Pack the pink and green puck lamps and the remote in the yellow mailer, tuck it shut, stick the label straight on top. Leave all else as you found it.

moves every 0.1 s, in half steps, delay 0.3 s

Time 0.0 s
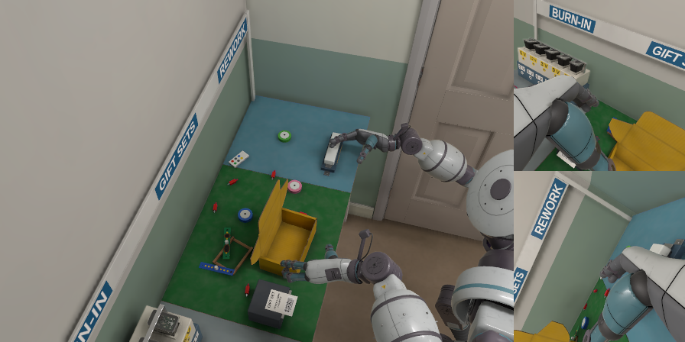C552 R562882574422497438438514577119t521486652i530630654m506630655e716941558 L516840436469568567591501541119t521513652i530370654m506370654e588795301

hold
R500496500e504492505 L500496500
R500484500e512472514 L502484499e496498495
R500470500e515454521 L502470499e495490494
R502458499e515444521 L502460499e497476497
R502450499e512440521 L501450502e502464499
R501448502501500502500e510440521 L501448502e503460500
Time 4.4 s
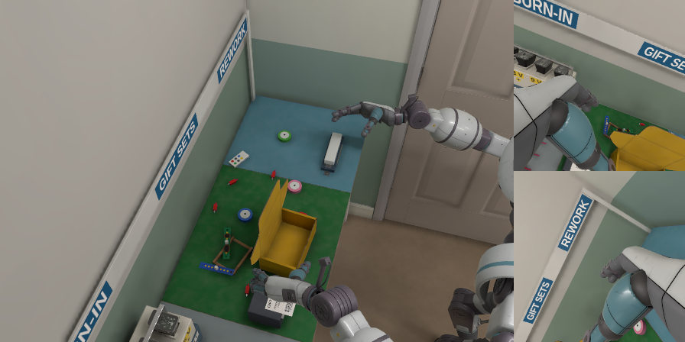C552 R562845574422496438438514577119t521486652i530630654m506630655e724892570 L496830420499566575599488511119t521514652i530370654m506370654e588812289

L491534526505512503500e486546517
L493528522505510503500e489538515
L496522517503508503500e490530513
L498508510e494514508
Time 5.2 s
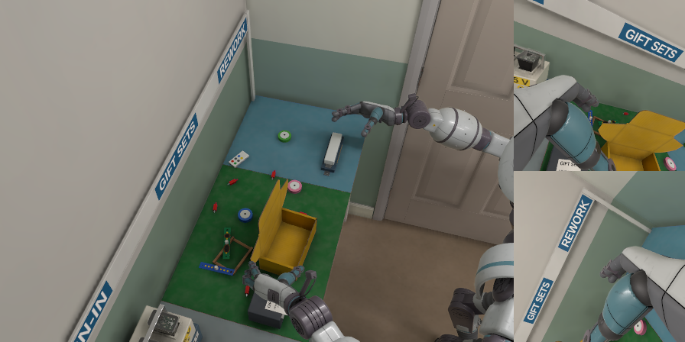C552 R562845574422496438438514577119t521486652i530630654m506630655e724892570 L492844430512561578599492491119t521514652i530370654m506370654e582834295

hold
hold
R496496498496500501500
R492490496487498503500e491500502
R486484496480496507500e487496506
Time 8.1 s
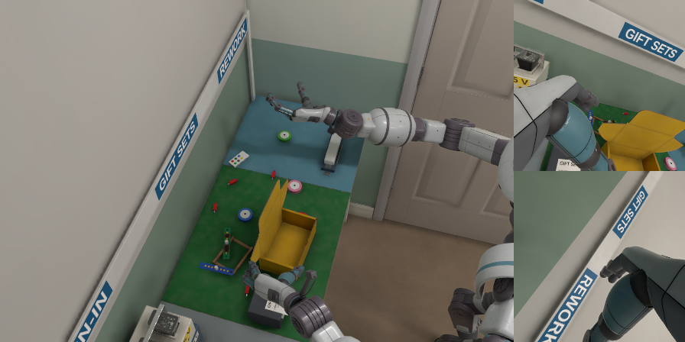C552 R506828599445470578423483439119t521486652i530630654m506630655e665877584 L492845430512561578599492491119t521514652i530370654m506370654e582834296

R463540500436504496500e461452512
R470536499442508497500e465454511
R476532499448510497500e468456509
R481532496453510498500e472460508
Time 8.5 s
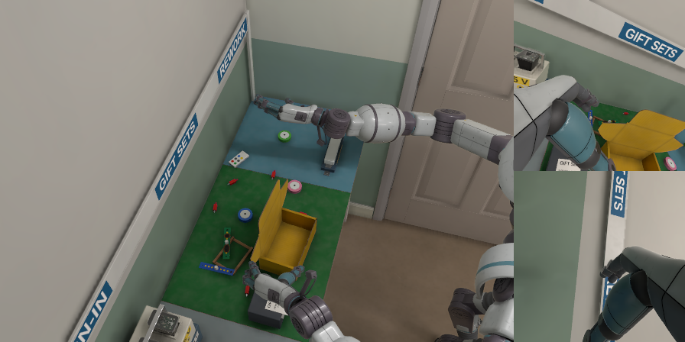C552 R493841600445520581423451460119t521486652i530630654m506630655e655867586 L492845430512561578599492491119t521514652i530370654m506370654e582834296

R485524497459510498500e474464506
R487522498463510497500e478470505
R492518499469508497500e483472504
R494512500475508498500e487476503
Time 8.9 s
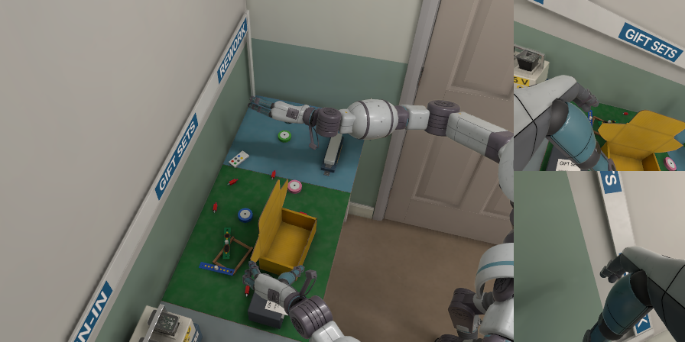C552 R489848600450547573421442483119t521486652i530630654m506630655e648858588 L492845430512561578599492491119t521514652i530370654m506370654e582834296

R497510500482508497500e488482502
R499508498487506498500e490488501
R499504498e496492501
R499500498497500500500e498496501
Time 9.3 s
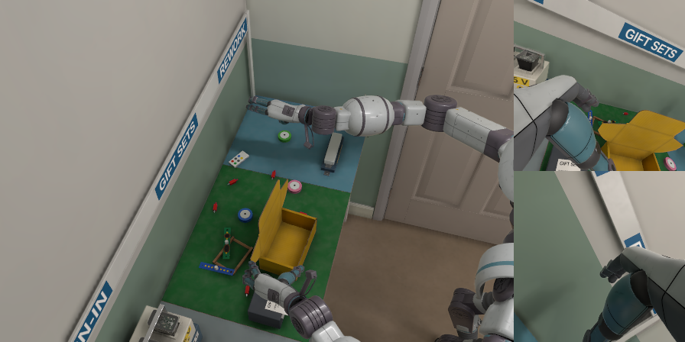C552 R487853599456565562419441504119t521486652i530630654m506630655e644852589 L492845430512561578599492491119t521514652i530370654m506370654e582834296

R500502500e500498500
hold
hold
hold
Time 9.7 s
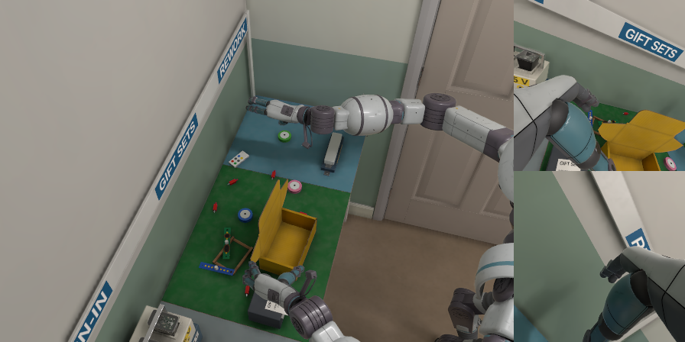C552 R487855598457568560419442508119t521486652i530630654m506630655e643850589 L492845430512561578599492491119t521514652i530370654m506370654e582834296

hold
Re499510496
R500498500e496532485
Re494550474
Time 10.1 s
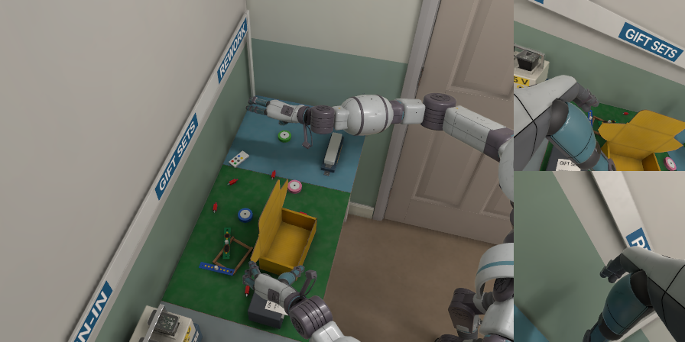C552 R487855599457568560419442508119t521486652i530630654m506630655e643850589 L492845430512561578599492491119t521514652i530370654m506370654e582834296

Re491556468
Re490558464
R500502500e489558462
Re488556458
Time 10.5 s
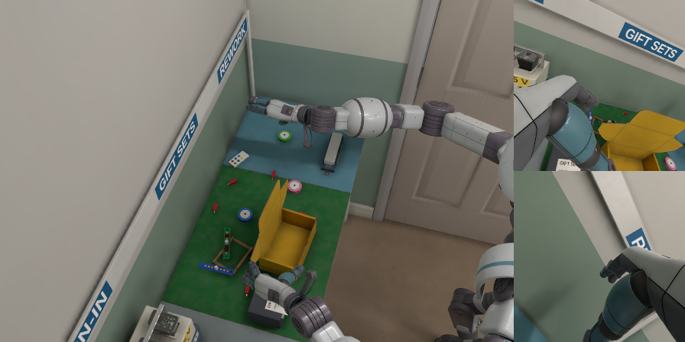C552 R487854599457568559419442508119t521486652i530630654m506630655e642856586 L492845430512561578599492491119t521514652i530370654m506370654e582834296

R499498498e485554455
Re488544461
R500502500501502502500
hold
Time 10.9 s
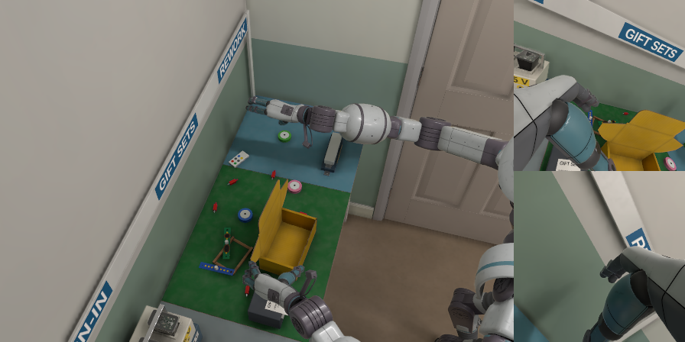C552 R487855599457568559419442508119t521486652i530630654m506630655e640868578 L492845430512561578599492491119t521514652i530370654m506370654e582834296

hold
L500500500
hold
hold
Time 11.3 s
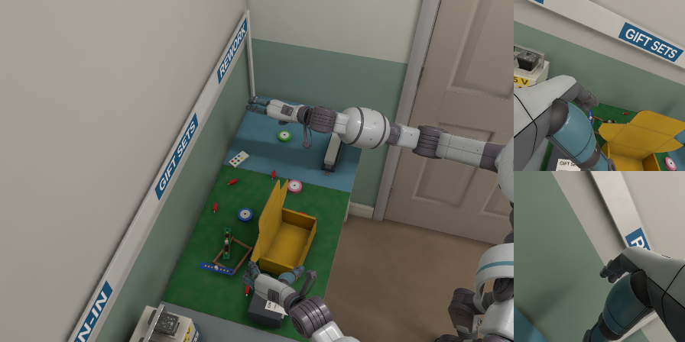C552 R487855599457568560419442509119t521486652i530630654m506630655e638874573 L492845430512561578599492491119t521514652i530370654m506370654e582834296

Ri498500500m500484500
Ri495500500m500452488
Ri493500499m502432459
Ri494500499m503446442
Rm503474454
hold
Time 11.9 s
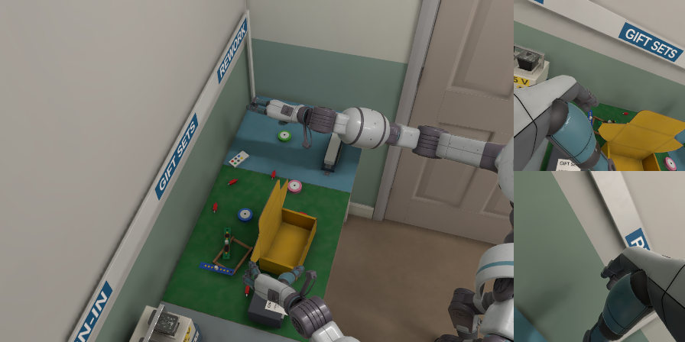C552 R487855599457568560419442509105t521486652i526629653m506595648e638874573 L492845430512561578599492491119t521514652i530370654m506370654e582834296

Rm500499494
hold
hold
hold
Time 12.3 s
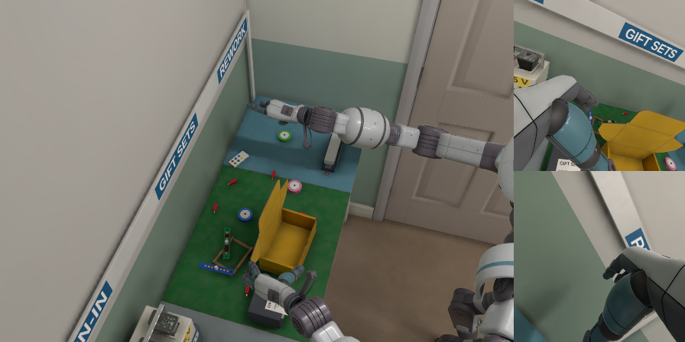C552 R487855599457568560419442509085t522486652i522629653m509554594e638874573 L492845430512561578599492491119t521514652i530370654m506370654e582834296

R497504500494502500500t500503501i500490502 L488512508501504502500t500498501i500502501m500503500
R492512499486504499500t500506501i500487502 L475528516504508502500t500494501i500506501m500506500
R484520500479508497500t500509501i500486501 L460546526504514502500t500491501i500509501m500509500
R480526501473512496500t500510500i500488500 L446556532504518505500t500490501i500510500m500510500
R479528502471512496500t500510500i500489500 L439564539507520505500t500490500i500510500m500511500
R479532502469512497500t500510500i500490497 L437568540507520505500t500490500i500510500m500511500
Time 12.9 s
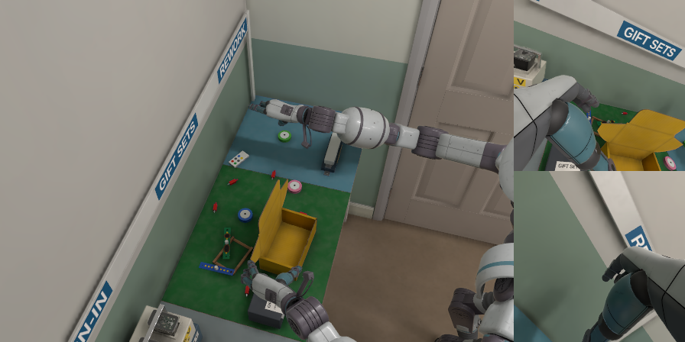C552 R487855599458570558419442511081t522488652i522623654m508555593e637874572 L491846431513561578599493488119t521512652i530372654m506372654e580839298

R479530502466514497500t499510500i500490491 L441564539505518506500t500489500i500510500m500511500
R480530504466514497500t500510500i502490486 L446558535505516506500t500489500i500510500m500511500
R480528501468514496500t500510495i501496492 L460546526504512505500t500489500i500510500m500511500
R480534501468514496500t502511487i502497492 L471532519503508503500t500490500i500511500m500511500
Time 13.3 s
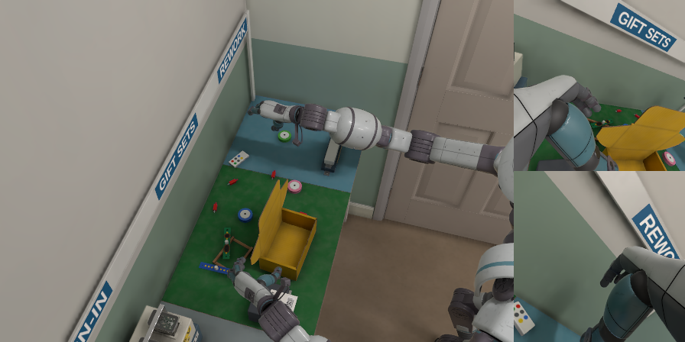C552 R482862598464583544420449531057t522502653i522605654m508555593e629874567 L478861439525557578596496472090t522498653i530387655m506386654e572858313

R480532501466514497500t502510484i501497494 L487514509t500491500i500511500m500511500
R480532501466514497500t501508490i500498497 Lt500491500i500511500m500511500
R476540502468514496500t499501503i501496497m500500498 Lt500491500i500511500m500511500
R470552502469514497500t500500499i500500499m500500499 L500500497500500500500t500491500i500506500m500505500
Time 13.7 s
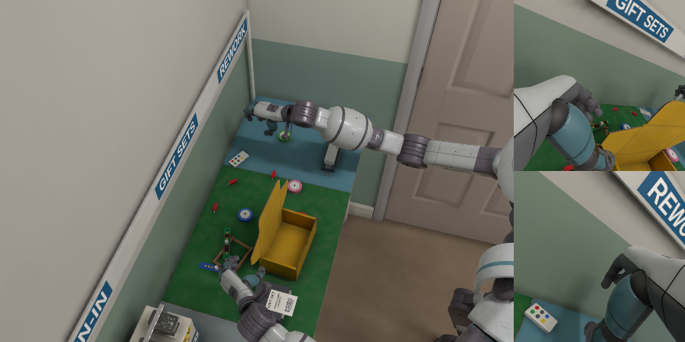C552 R478870598470592524423461551039t523516648i523596641m508555593e621873561 L470871445531556577593500462064t522484653i530400655m506400655e566868327

R460566500469514497500t500500499i500499500 Lt500501500i500502500m500501500
R456578501469514497500t501504494i500498499m500500499 L498500501t500497499i500504499m500502499
R453578500472512498500t501501497i500501500m500500501 Lt500499500i500501500m500502500
R459572501477510498500t501500497 Lt500499500m500499500
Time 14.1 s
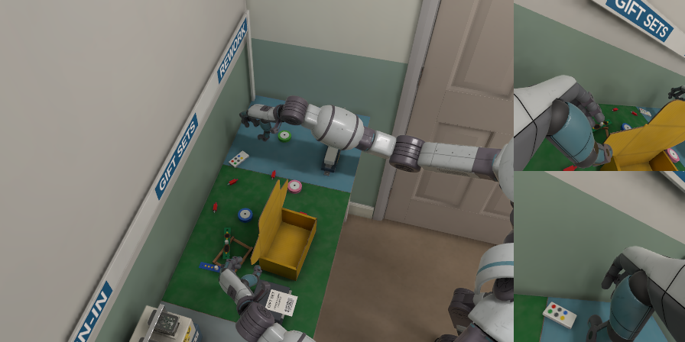C552 R472879597473596503429478567031t523521642i525591636m508555592e613869555 L469871446531556577593501462040t522474653i530413655m506413655e566868327

R467554499483508499500t500499498 Lt500497500i500502500m500501500
R479538500489506499500 Lt500499500i501500500m500501500
R488518502496504501500 Lt500498500i500501500m500501500
Lt500498500i500499500
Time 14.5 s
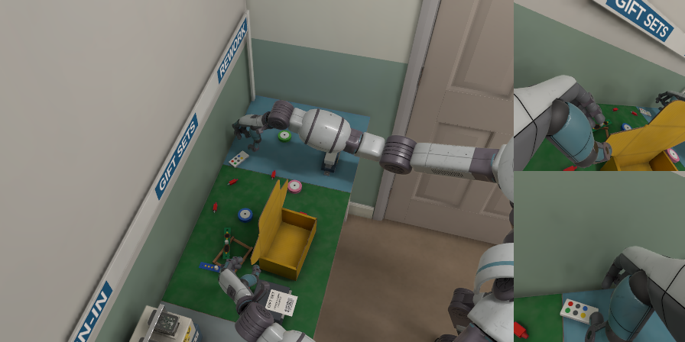C552 R463896597475596484435496576029t524524636i524592636m508555593e602860548 L469871446531556577593500462037t522472653i530415655m506414654e566868328

hold
Li500499500
R499504498500500500500
R496518495
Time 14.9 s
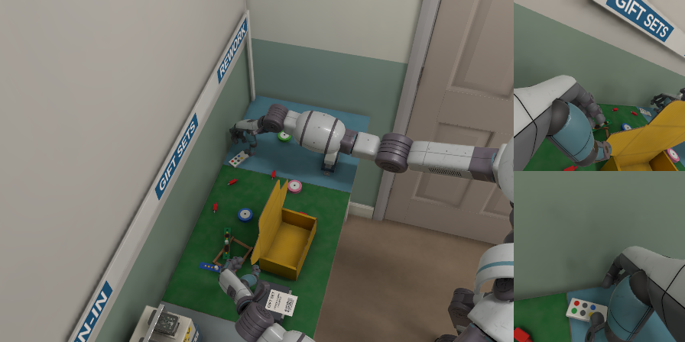C552 R460901596475595479437500578030t524523635i524593636m508555593e598855546 L469871446531556577593500462035t522470653i530416655m506415654e566868328

R491532492
R488544489
R487548488
R488544489
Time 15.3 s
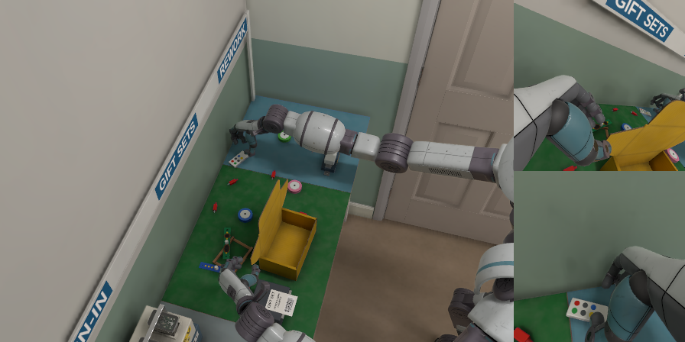C552 R459902596475595479437500578030t524523635i524593636m508555593e598855545 L469871446531556577593501462034t522469653i530415655m506415654e566868328

R491532492
R493524495
R495520497
R497514497
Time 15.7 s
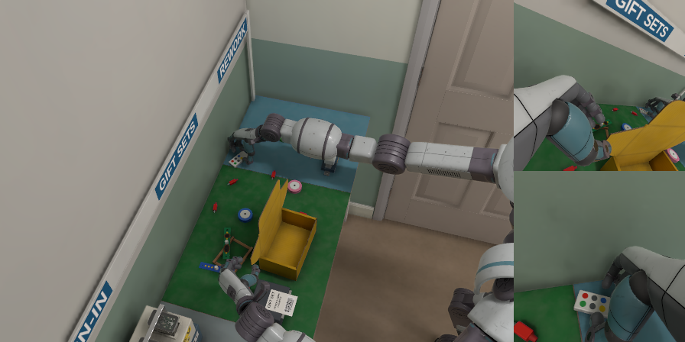C552 R457912593475595479437500577030t524523635i524593636m508555593e594852542 L469871446531556577593500462034t522469653i530415655m506415654e566868328

hold
hold
Rt500501499i500498499
R498500501t500504499i501495499
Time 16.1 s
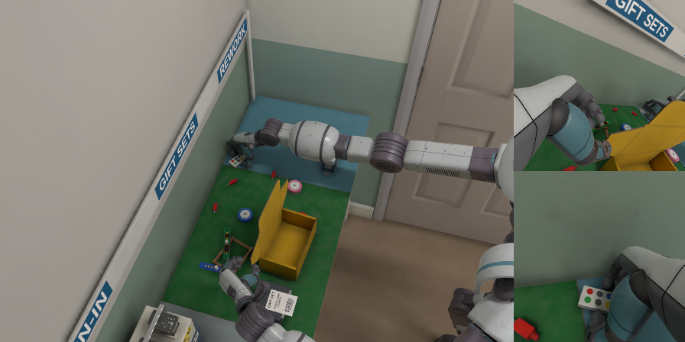C552 R456916593475595479437500577030t524523635i524593636m508555593e591847540 L469871446531556577593500462034t522469653i530415655m506415654e566868328

hold
Ri501495500
Rt500504500i500495500
Rt500504500i500495500
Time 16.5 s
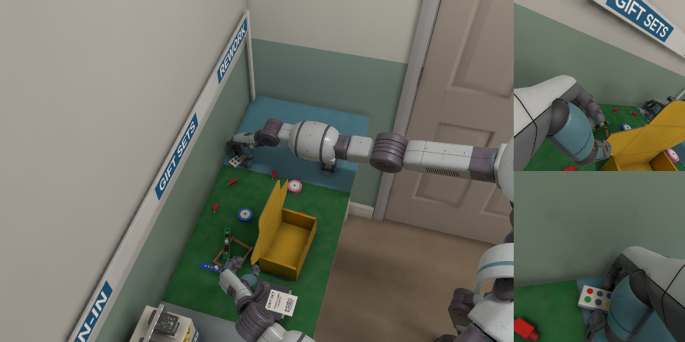C552 R455916593475595479437500578026t524526634i525590635m508555593e591847540 L469871446531556577593500462034t522469653i530415655m506415654e566868328

Ri500495500
Rt500500499i500499499
Rt500501499i500497499m500500497
Rt501504498i501496498m500499496
hold
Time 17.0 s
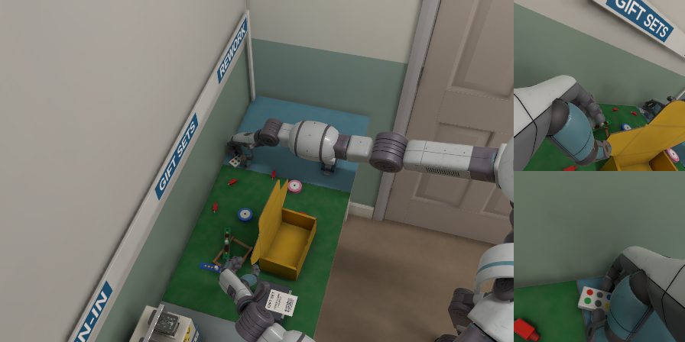C552 R455916593475595480437500578020t524529634i525585636m508555593e591847540 L469871446531556577593500462034t522469653i530415655m506415654e566868328

R500492500t500505498i501494498m500500496
R502484499t500505499m500500496
R502478499m500500496
R500476500m500500496
R499464498
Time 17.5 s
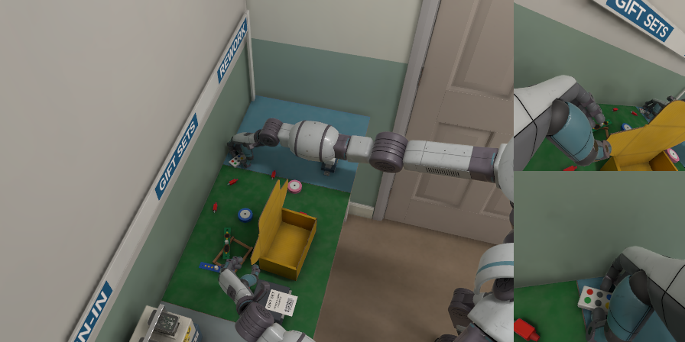C552 R455916593475595480437500578018t525530633i526584635m508554589e591847540 L469871446531556577593500462034t522469653i530415655m506415654e566868328

R499452498m500500496
R500434500
R501424502m500501497
R501434502
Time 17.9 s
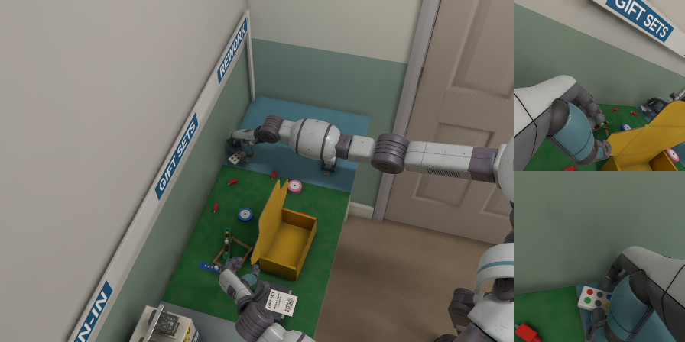C552 R456911593475595480437500578018t525530633i526584635m509554584e593851541 L469871446531556577593500462034t522469653i530415655m506415654e566868328

R500452500e502486512
R499476498e501488510
Re500494503
R500504500
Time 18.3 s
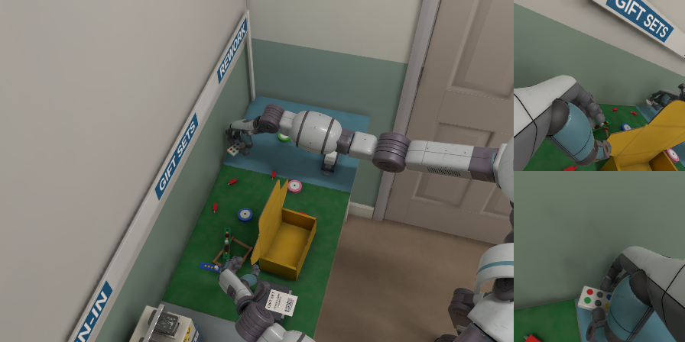C552 R456896593475595480437500578019t525530633i526584635m509555580e595851543 L469871446531556577593501462034t522469653i530415655m506415654e566868328

hold
R500498497
R506490485
R514482470500502500500
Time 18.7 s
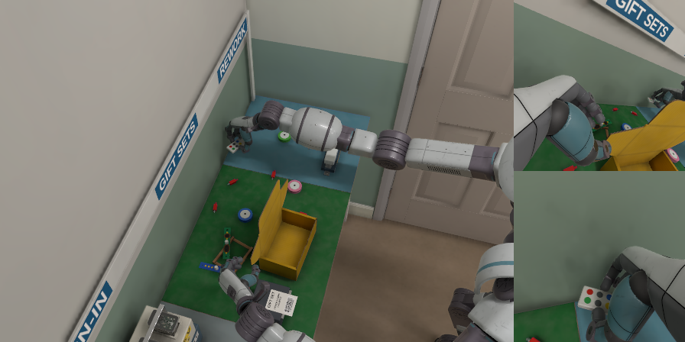C552 R456893593475595480437500578019t525530633i526584635m509555580e595849544 L469871446531556577593500462034t522469653i530415655m506415654e566868328

R528472453498506501500
R546468443498508501500
R567474443500506500500
R585480449500506500500e570582524
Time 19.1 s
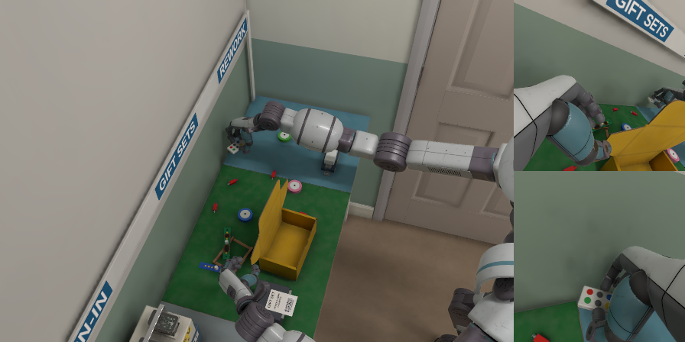C552 R457891589474595480437500578019t525530633i526584635m509555580e597854544 L469871446531556577593500462034t522469653i530415655m506415654e566868328

R595486454497508500500e578570539
R596486455497506500500e571560529
R595486454496506498500e564556514 L500500500
R593486452496506498500
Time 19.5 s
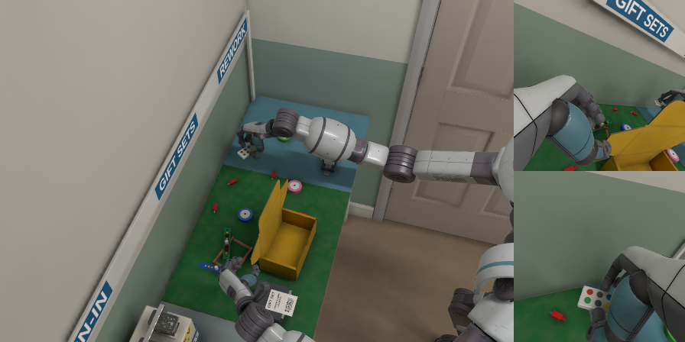C552 R468885579472594481441499581019t525530633i526584635m509555580e609872546 L469871446531555577593500462034t522469653i530415655m506415654e566868328

R593488452497506497500
R593486452499506498500
R595486454499506498500
R593486455499506498500e549534503
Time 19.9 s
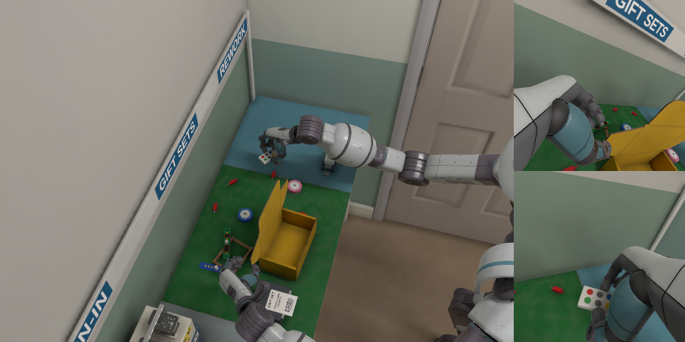C552 R491882567470594482447499585019t525530633i526584635m509555580e624886550 L469871446531556577593500462034t522469653i530415655m506415654e566868328

R589486451499508498500e544530499
R586488443497508497500e536530490
R573492428497508497500e523530478
R554498415499508498500e507526465
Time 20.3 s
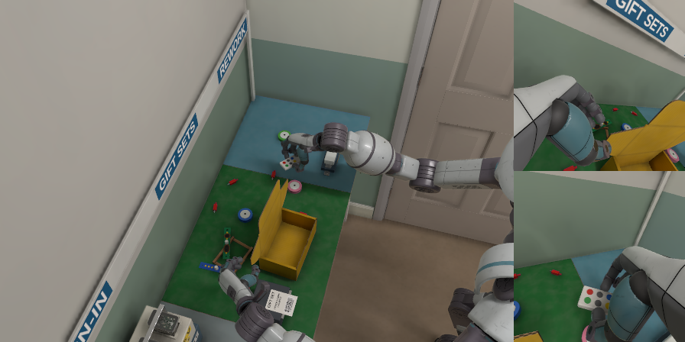C552 R508879558468593484451498587019t525530633i526584635m509555580e636895550 L469871446531555577593500462034t522469653i530415655m506415654e566868328

R525504403499510498500e487520454
R499510396499510498500e471510451
R474514399499508498500e458492472
R461516402500506500500e453486472
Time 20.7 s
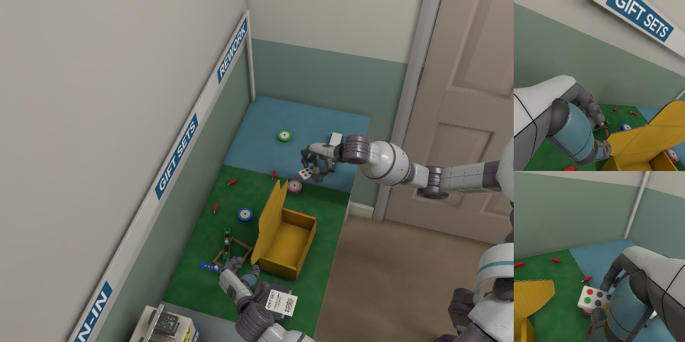C552 R526877542466593485457499590019t525530633i526584635m509555580e642902545 L469871446531556577593500462034t522469653i530415655m506415654e566868328

R455518407500508500500e450492453
R452516407497506500500e450496438
R454516405497506500500e453496432
R455516407498506501500e455494431
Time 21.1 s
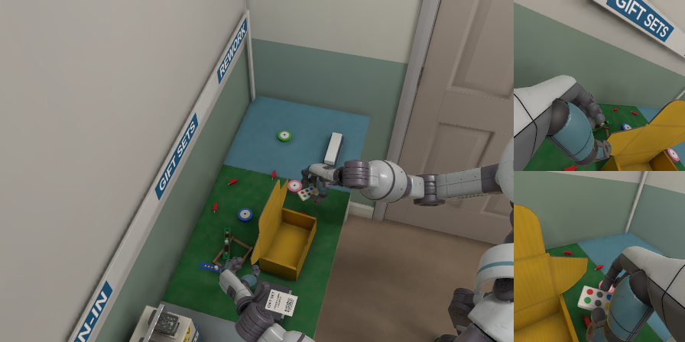C552 R523879523465593487463499593019t525530633i526584635m509555580e634902537 L469871446531556577593500462034t522469653i530415655m506415654e566868328

R454518408500508503500e457492431
R455518410500508503500e457488434
R458516413498506501500e455476459
R462514422500504500500e454464486
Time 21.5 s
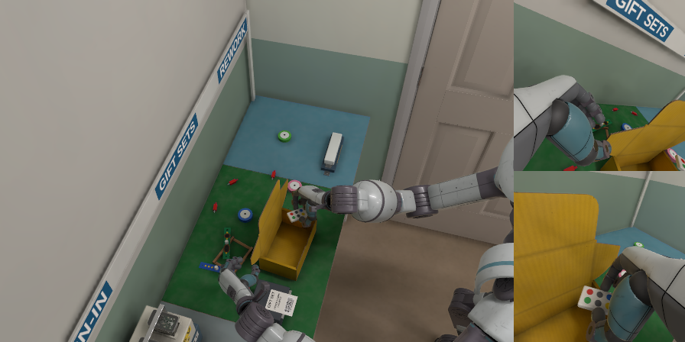C552 R512883501464593488468500595019t525530633i526584635m509555580e624901523 L469871446531556577593500462034t522469653i530415655m506415654e566868328

R471510444500504500500e460462502
R480506461e470470507
R490504482498502501500e485484507
R498500494498500501500
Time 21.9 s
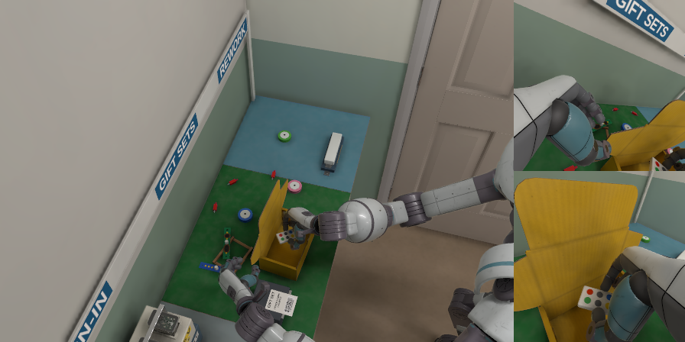C552 R502887482463592490474500596019t525530633i526584635m509555580e614896514 L469871446531556577593500462034t522469653i530415655m506415654e566868328

hold
hold
R497516503500500497500e496492514
R494534502500500494500e494486524
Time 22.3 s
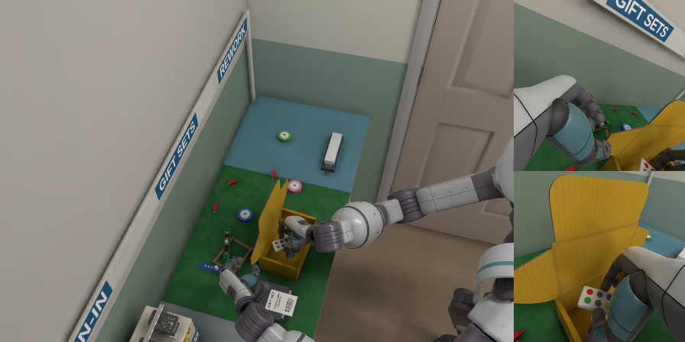C552 R499888477462592491475499597019t525530633i526584635m509555580e610891515 L469871446531556577593500462034t522469653i530415655m506415654e566868328

R491552505502500493500e497492515
R491560505502500490500e504502502
R493562504502500490500e506510495
R494556502e509512495
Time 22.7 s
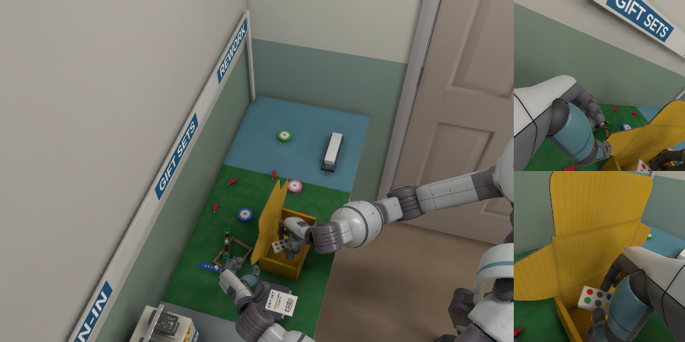C552 R499892477464593491475500597019t525530633i526584635m509555580e609890517 L469871446531556577593500462034t522469653i530415655m506415654e566868328

R498554501500500497500e513514497
R500548500t499504498m500501499
R500540500
R500528500
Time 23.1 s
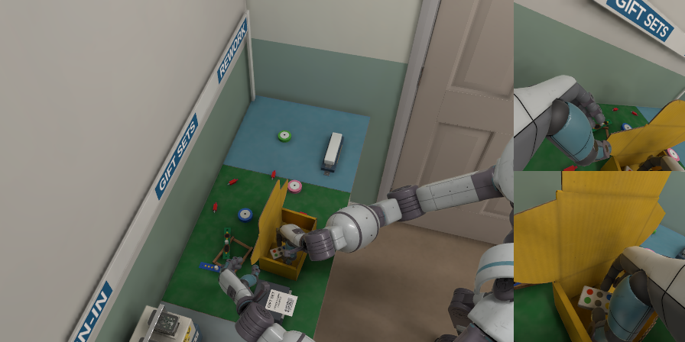C552 R497905478470595492475500597019t525530633i526584635m509555580e610892517 L469872446531556577593500462034t522469653i530415655m506415654e566868328

R500522500
R500518500
R501510502
Rt500503499i501495499
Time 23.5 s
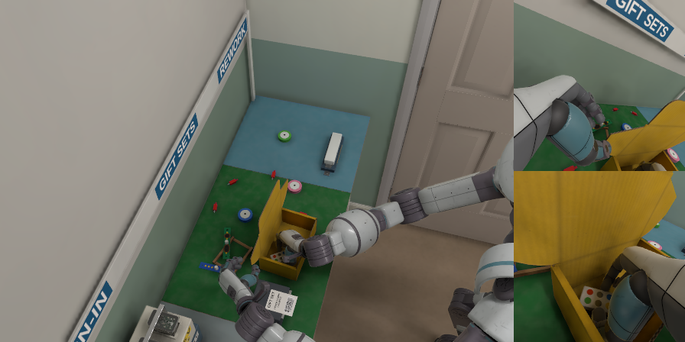C552 R497913478470595492475500597019t524531633i525584635m508556579e613894516 L469871446531556577593500462034t522469653i530415655m506415654e566868328

R500500500t500501500i500498500
Rt500499500i500501500
hold
Rt500499500
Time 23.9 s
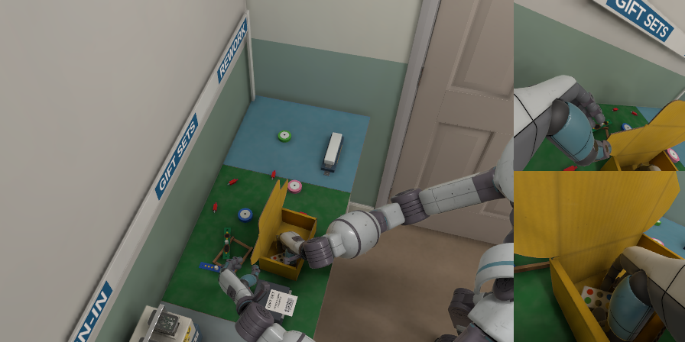C552 R497916478470595492475500597019t524531633i526585635m508556579e614895516 L469871446531556577593500462034t522469653i530415655m506415654e566868328

Rt500499500i500501500
Rt500496501i499503500
Rt500494501i499505500
Rt500495500
Rt500499499i500501499
R500496500
R500482500i500499500
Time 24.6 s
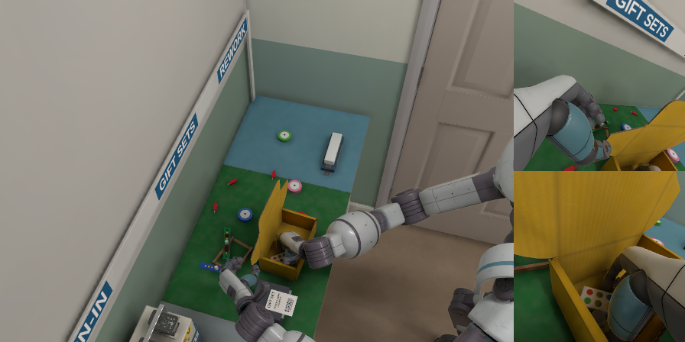C552 R497916478470595492475500597026t524526634i525589635m508556579e614895516 L469871446531556577593500462034t522469653i530415655m506415654e566868328

R500466500t500501500i500500501m500499506
R500456500501500502500m500498509e485484507
R504448499500500503500m500498509e485484510
R507434499498500504500m500500507e488484510
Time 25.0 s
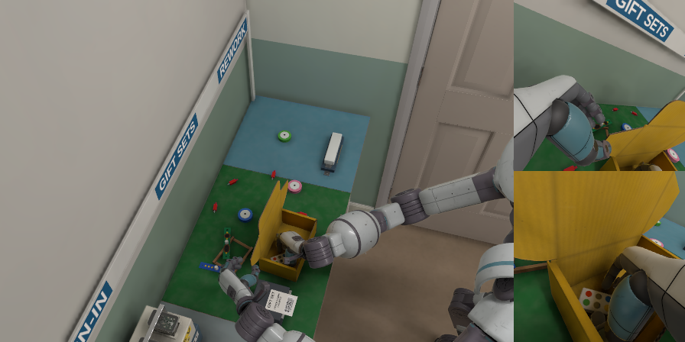C552 R497914478470595492475500597028t524525633i525590635m508556579e614895516 L469871446531556577593500462034t522469653i530415655m506415654e566868328

R510420499498500507500t501499500i500502500m500500505e491484511
R516418513498500510500t499496505i499505504e497488521
R521434534498500510500t496493509i498504506m500500502e508496535
R524472566t498495508i498503506e527508553
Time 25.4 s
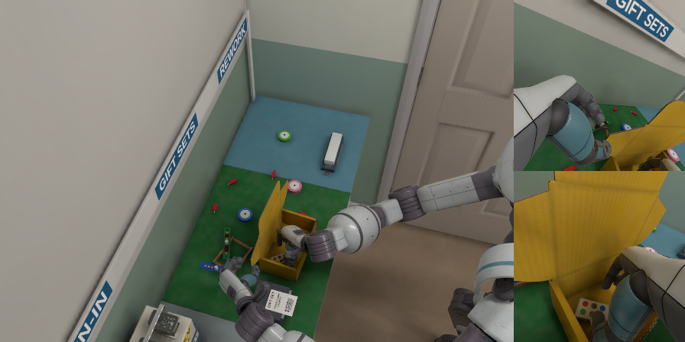C552 R498903478468594492475500597026t524525633i525590636m508554589e611892518 L469871446531556577593500462034t522469653i530415655m506415654e566868328

R528506589500500503500i499503505e544516565
R530518600498502501500e557518570
R530510600497502503500t500499500e555512568
R530494600498502504500t500499500e551506567
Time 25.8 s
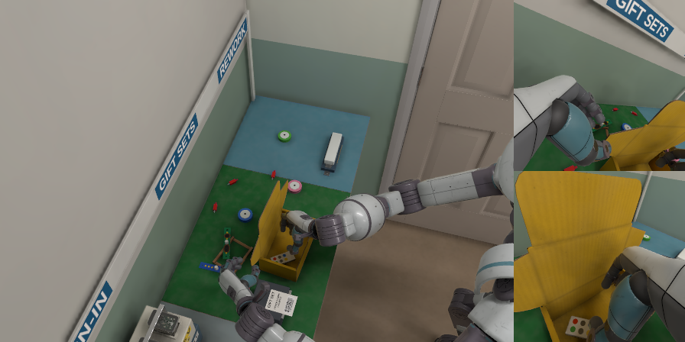C552 R502889485462592491475499597035t521519641i523595641m508554592e613891525 L469871445531555577593501462034t522469653i530415655m506415654e566868328

R530486598500504503500e549500564
R527476590500504503500t501500500e541494557
R523476580500502503500e537494550
R519482560500502503500e530496538
